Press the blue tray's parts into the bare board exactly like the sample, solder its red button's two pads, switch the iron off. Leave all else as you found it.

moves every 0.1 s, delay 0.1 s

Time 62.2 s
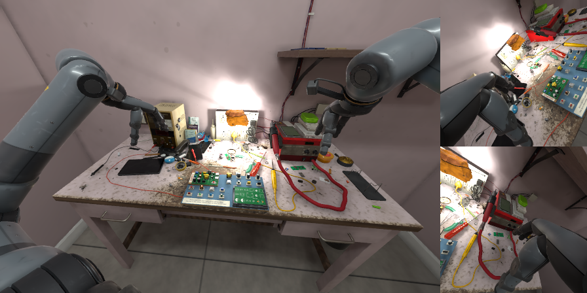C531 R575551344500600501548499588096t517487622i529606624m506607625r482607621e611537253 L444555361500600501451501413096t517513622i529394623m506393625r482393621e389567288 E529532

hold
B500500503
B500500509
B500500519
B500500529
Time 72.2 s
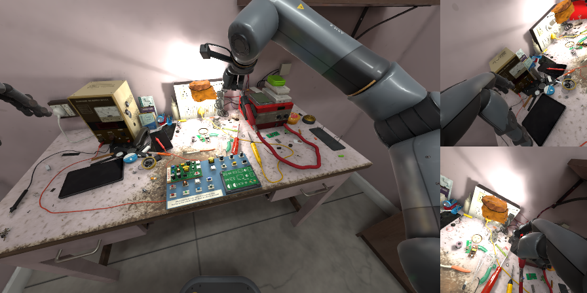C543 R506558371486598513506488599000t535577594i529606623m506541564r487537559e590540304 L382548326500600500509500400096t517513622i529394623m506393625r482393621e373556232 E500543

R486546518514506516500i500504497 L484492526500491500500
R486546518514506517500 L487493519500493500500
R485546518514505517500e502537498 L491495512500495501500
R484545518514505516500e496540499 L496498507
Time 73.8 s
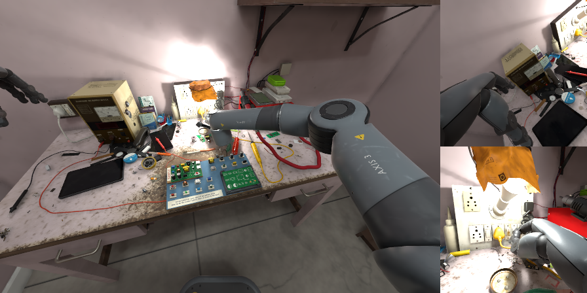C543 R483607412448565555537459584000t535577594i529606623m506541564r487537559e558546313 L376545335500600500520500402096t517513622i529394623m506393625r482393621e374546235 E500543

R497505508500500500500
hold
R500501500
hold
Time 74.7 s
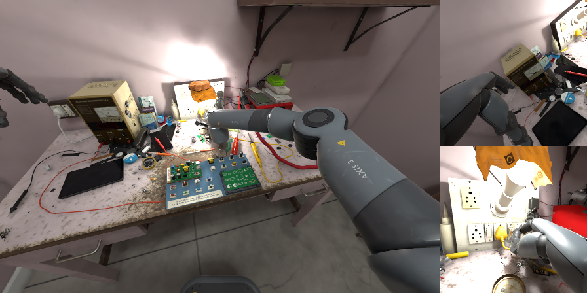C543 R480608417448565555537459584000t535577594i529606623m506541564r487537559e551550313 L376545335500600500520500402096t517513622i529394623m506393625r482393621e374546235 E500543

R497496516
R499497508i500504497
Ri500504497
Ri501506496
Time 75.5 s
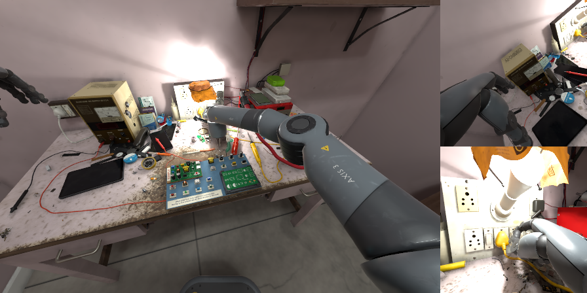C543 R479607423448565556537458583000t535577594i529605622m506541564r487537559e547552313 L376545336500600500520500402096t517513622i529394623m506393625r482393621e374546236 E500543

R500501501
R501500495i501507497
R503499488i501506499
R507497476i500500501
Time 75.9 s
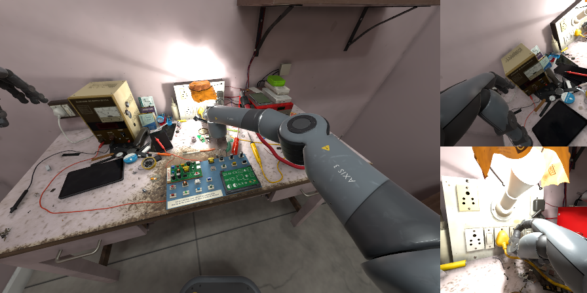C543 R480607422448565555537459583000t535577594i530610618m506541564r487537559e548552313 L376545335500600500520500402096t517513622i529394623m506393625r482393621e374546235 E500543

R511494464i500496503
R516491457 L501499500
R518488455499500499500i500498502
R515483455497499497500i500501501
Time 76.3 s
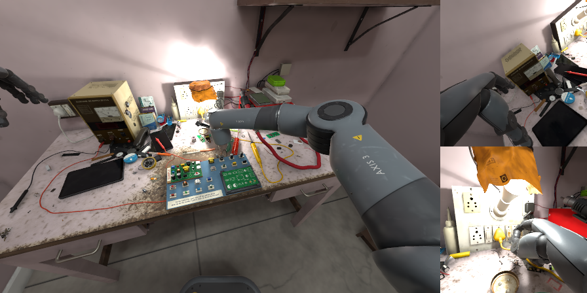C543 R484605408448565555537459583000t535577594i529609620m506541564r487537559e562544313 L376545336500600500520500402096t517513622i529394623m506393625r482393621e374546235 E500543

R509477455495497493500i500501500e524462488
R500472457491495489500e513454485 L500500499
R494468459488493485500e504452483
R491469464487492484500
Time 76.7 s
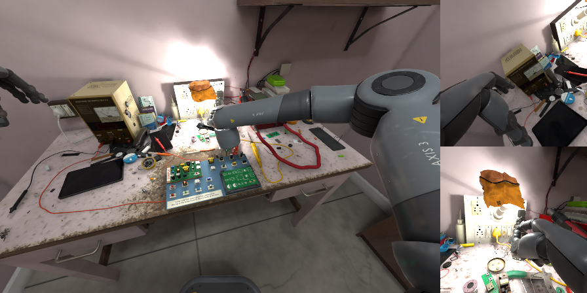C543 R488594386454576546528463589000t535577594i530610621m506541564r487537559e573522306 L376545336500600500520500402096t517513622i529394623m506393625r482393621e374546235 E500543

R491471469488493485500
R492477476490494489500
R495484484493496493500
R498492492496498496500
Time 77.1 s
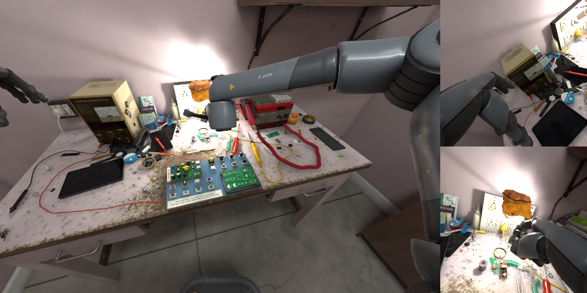C543 R485584374466589531514472595000t535577594i530610620m506541564r487537559e573512302 L376545336500600500520500402096t517513622i529394623m506393625r482393621e374546236 E500543

hold
hold
hold
Rt500496506i500500501m500500501
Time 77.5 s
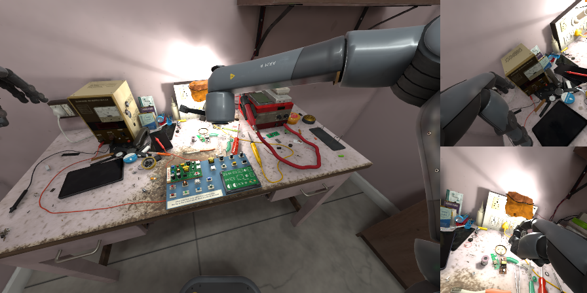C543 R485582372469591528511475596000t535577594i530610620m506541564r487537559e573511300 L376545336500600500520500402096t517513622i529394623m506393625r482393621e374546235 E500543

Rt498476522i500498502m500500503r500500501
Rt492448531i500496503m500501505r500501503
Rt486424523i499495502m500503509r500501504
Rt486440510r500501504
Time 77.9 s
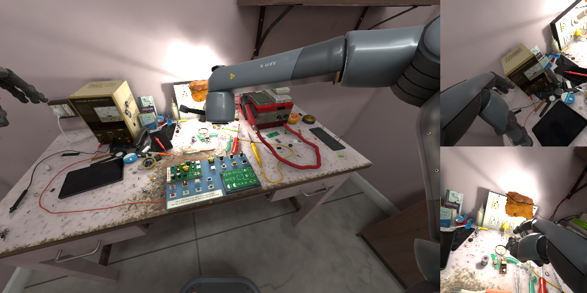C543 R485582372469591528511475596013t531545621i529608623m506541568r487538561e573511300 L376545336500600500520500402096t517513622i529394623m506393625r482393621e374546235 E500543

Rt489457498i500498501r500502504
Rt494478495m500501502r500502504
hold
hold
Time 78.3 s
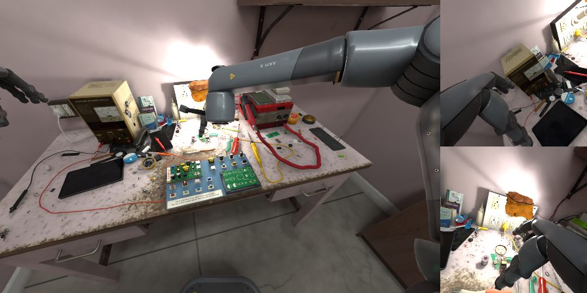C543 R485582372469591528511475596066t519492624i529606624m506543574r487540566e573511300 L376545336500600500520500402096t517513622i529394623m506393625r482393621e374546235 E500543

R499497493499499499500
R499495485498499497500
R499495478496498494500
R498497472494496493500t499510502i500498501
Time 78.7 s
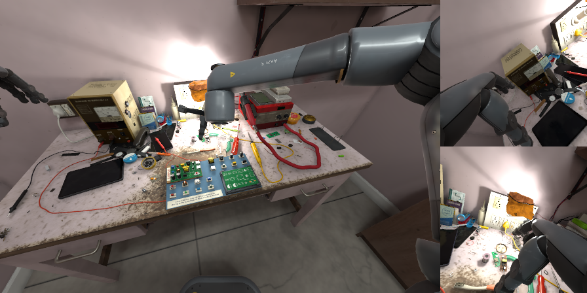C543 R485581369470592526510476597071t518487622i529605624m506544575r487540567e573510299 L376545336500600500520500402096t517513622i529394623m506393625r482393621e374546235 E500543

R498498468493496491500t499516502i499492501
R498499466492496490500t500517498i499489501e496488493
R498500465492495490500t500514493i499488500
R498500464492495490500t500512486i499489494
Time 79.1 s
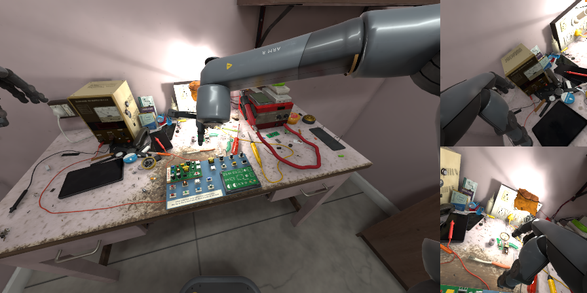C543 R484580355482597515502485599053t517501623i528597625m506544575r487540567e573505297 L376545336500600500520500402096t517513622i529394623m506393625r482393621e374546235 E500543

R498501464492495490500t500511487i499488489
R497504465492496490500t500510491i499488485
R498513469494497493500t500511496i499489489
R499521473497498496500t500510499i499490495
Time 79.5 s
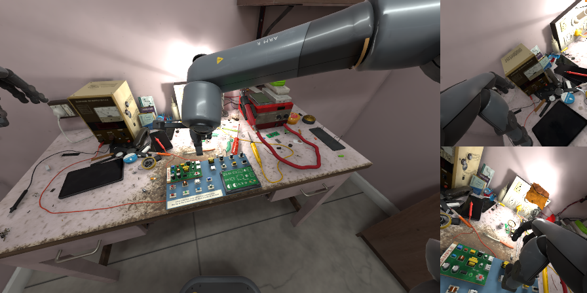C543 R484582337498600502493497600027t517517608i527579612m506544575r487540567e569502295 L376545336500600500520500402096t517513622i529394623m506393625r482393621e374546235 E500543

R499527475t500512500i499490499
R499528477i499488500e487501503
R500528479t500505500i499489500e487501503
R500527480t500503500i499494500
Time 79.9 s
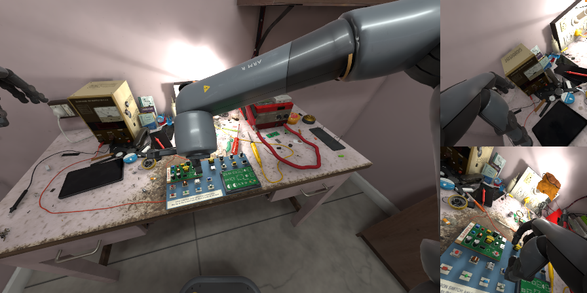C543 R484592327500600501491499600011t517529608i526568609m506544575r487540567e566503296 L376545336500600500520500402096t517513622i529394623m506393625r482393621e374546235 E500543

R500524482t500498500i500499499
R500520486t500499498i499494497m500500499r500500498
R500515490t500497500i500499500m500500501r500500499
R500510493t500501499m500500501
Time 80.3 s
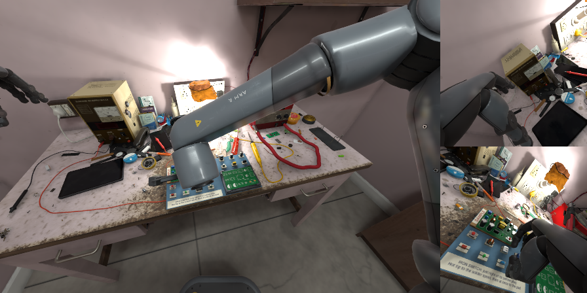C543 R484603319500600500491499600006t517530608i525561608m506544575r487540567e560504298 L376545336500600500520500402096t517513622i529394623m506393625r482393621e374546235 E500543

R500505496t501507498i500496498m500500499r500500499
Rt500502500i500501500m500500499r500500501
Rt500502500i500498499
Rt499499502i500503502m500500501
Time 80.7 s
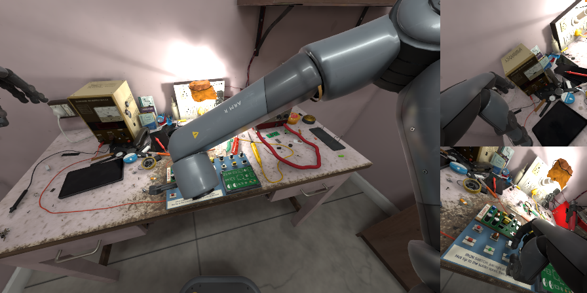C543 R484606317500600500491500600001t518533606i525558608m506544574r487540566e558505299 L376545336500600500520500402096t517513622i529394623m506393625r482393621e374546235 E500543

R500500500t500500501
R501504498i500502501
R502508496501499500500
R501508497
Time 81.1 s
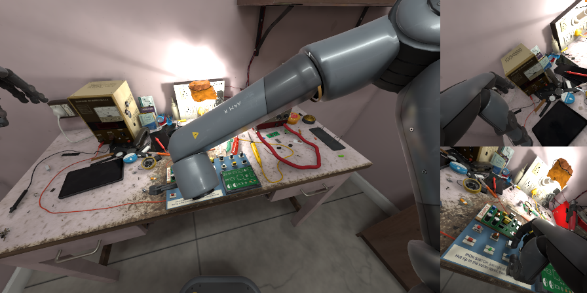C543 R484607317500600501491499600003t517533608i525560609m506544575r487540567e558506300 L376545336500600500520500402096t517513622i529394623m506393625r482393621e374546235 E500543

R500505499
hold
hold
Rt500503500i500497500
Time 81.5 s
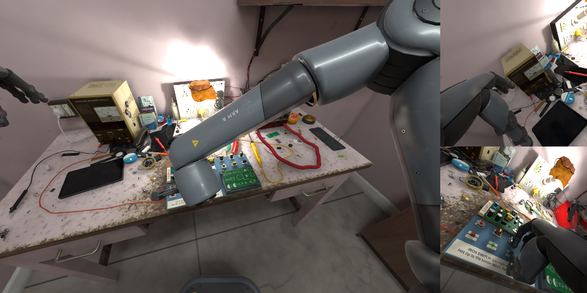C543 R484609316500600501491499600003t517533608i525560609m506544575r487540567e557506300 L376545336500600500520500402096t517513622i529394623m506393625r482393621e374546235 E500543

Rt500505500i500495500
Rt500505500i500495500
Rt500504500i500495500
Rt500503500i500495500
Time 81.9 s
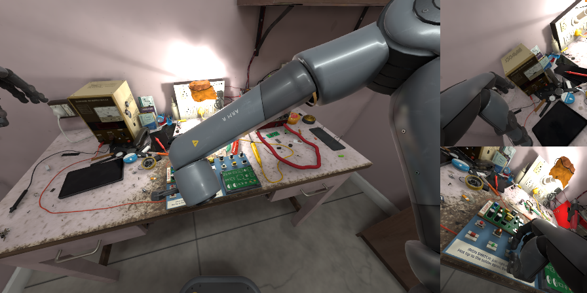C543 R484609316500600501491499600000t518537608i525556609m506544575r487540567e557506300 L376545336500600500520500402096t517513622i529394623m506393625r482393621e374546235 E500543

Rt500503500i500495500
Rt500500499i500499499
Rt501502498i500498498m500500499r500500499
Rt501503498i500497497m500500497r500500497
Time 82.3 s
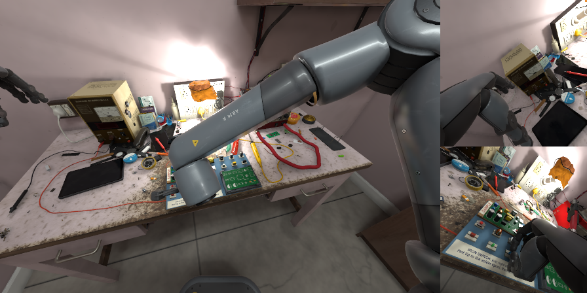C543 R484609316500600501491499600000t517538608i524553610m506544575r487540567e557506300 L376545336500600500520500402096t517513622i529394623m506393625r482393621e374546236 E500543

Rt501504498i500496498
Rm500500497r500500497
Rt501505497i500495497m500500497r500500497
Rt501506497m500500497r500500497
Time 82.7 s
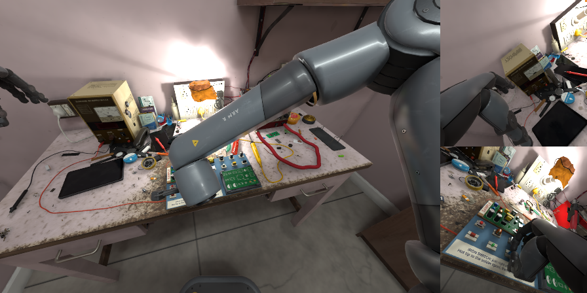C543 R484609316500600501491499600000t517538607i524553609m506544572r487540563e557506300 L376545336500600500520500402096t517513622i529394623m506393625r482393621e374546236 E500543

Ri500494496m500500497r500500497
hold
Rm500500497r500501497
hold
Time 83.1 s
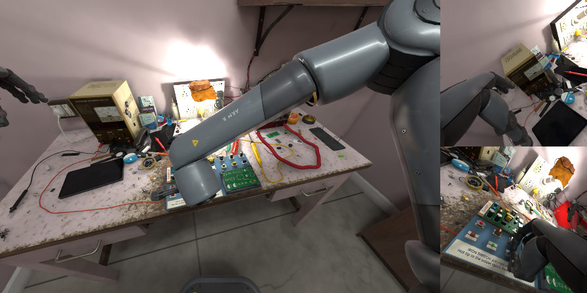C543 R484609316500600501491499600000t517538607i524553609m506544568r487540560e557506300 L376545336500600500520500402096t517513622i529394623m506393625r482393621e374546236 E500543

hold
R500497500m500500497r500501498
R502493501
R508489502
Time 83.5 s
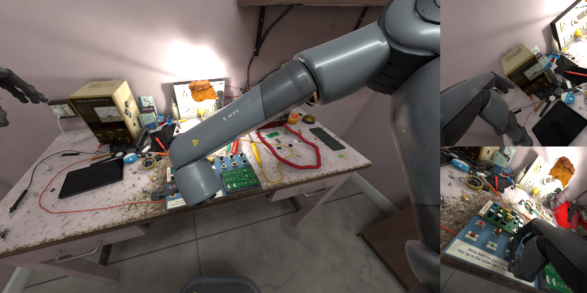C543 R484608316500600501491499600000t517538607i524553609m506544565r487542557e558506299 L376545336500600500520500402096t517513622i529394623m506393625r482393621e374546235 E500543

R517487505m500501499r500501499
R531488510
R541492513499501500500e545494486
R541497513e542498485
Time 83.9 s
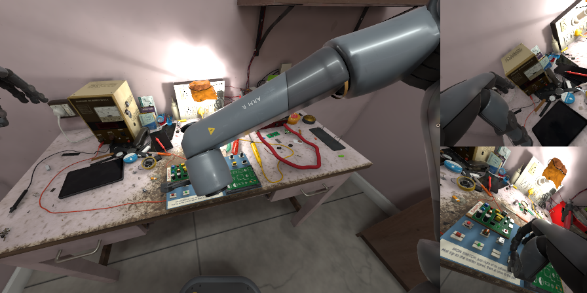C543 R494603320500600501491499600000t517538607i524553609m506545563r486543556e573503295 L376545336500600500520500402096t517513622i529394623m506393625r482393621e374546236 E500543

R535501511499500500500e536502487
R523503507e523503492
R513504504500500500500e511502497
R505502502
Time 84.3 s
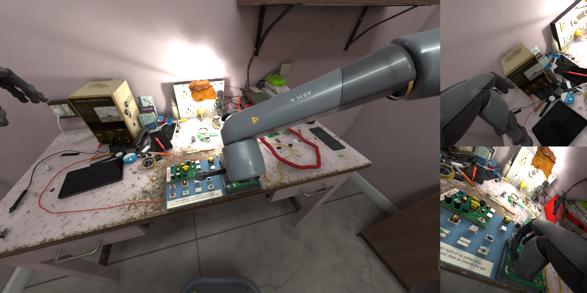C543 R507603324499600500491500600000t517538607i524553609m506545563r486543556e583504291 L376545336500600500520500402096t517513622i529394623m506393625r482393621e374546236 E500543

hold
hold
R500500500
hold
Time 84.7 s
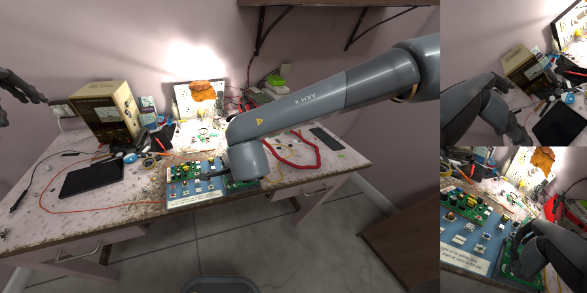C543 R508604324499600500491500600000t517538607i524553609m506545563r486543556e584504291 L376545336500600500520500402096t517513622i529394623m506393625r482393621e374546235 E500543

R500501500500501500500
R500502500
R500502500
R500502500
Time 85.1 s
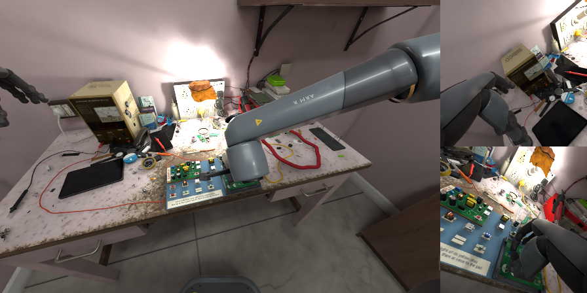C543 R508604324499600500492500600000t517538607i524553609m506545563r486543556e583504291 L376545336500600500520500402096t517513622i529394623m506393625r482393621e374546235 E500543

R500502500
R500502500
R500502500
R500502500
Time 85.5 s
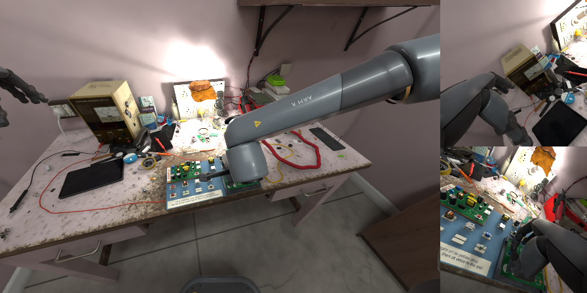C543 R508605324499600500492500600000t517538607i524553609m506545563r486543556e583505292 L376545336500600500520500402096t517513622i529394623m506393625r482393621e374546235 E500543

hold
hold
R501502500
R501504500501500500500
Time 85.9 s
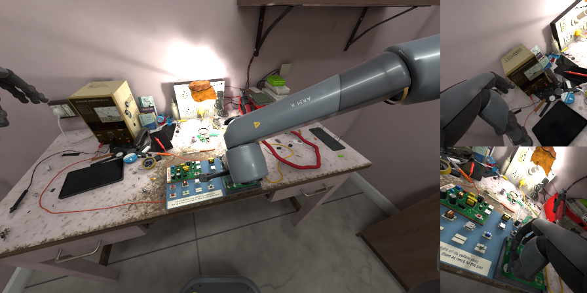C543 R508605325499600500492500600000t517538607i524553609m506545563r486543556e583505292 L376545336500600500520500402096t517513622i529394623m506393625r482393621e374546236 E500543

R500504500
R500504499500500500500 L500500500
hold
hold
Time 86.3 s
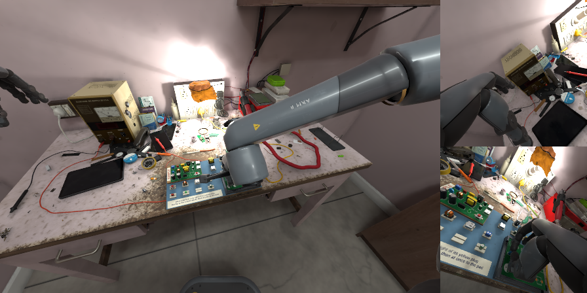C543 R508606325499600501492499600000t517538607i524553608m506545563r486543556e583505293 L376545336500600500520500402096t517513622i529394623m506393625r482393621e374546236 E500543

R500502500t501503499i500497499
R500501500500500500500t500500501i500499500
R500500500t500499500i500501500
Rt500498500i500502500
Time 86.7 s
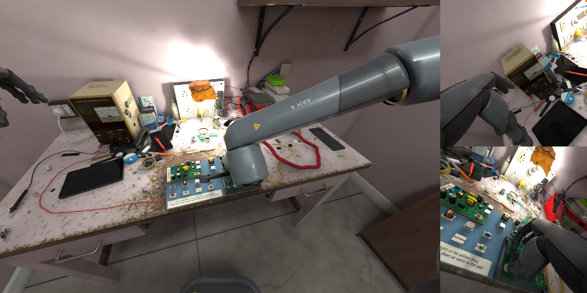C543 R508606325499600501492499600000t517538607i524553608m506545563r486543556e583505292 L376545336500600500520500402096t517513622i529394623m506393625r482393621e374546236 E500543

Rt500497500i500503500
Rt500496500i500504500m500500501r500500501
R500499500i500505500m500499505r500499505
R499497500500501500500i500504500m500498507
